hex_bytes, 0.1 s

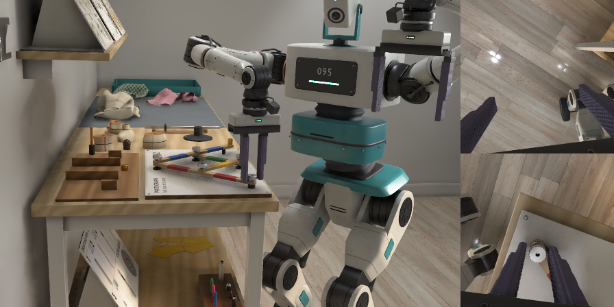R 72 405 1389, 0 100 0, -94 0 -35, 34. L 380 179 1142, 0 100 0, -76 0 65, 128. Base. Camera 452, 1 24 97, 100 -3 0

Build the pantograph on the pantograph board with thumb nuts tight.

80080080080280257EBC2800800800800800800000800800800
